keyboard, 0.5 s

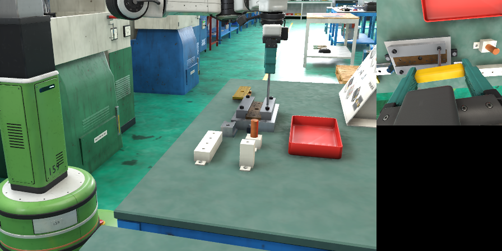R 238 209 1190, 0 100 0, -16 0 -99, 83. Base. Camera 398, 0 31 95, 100 1 0

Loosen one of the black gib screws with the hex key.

> d1 e58 x9
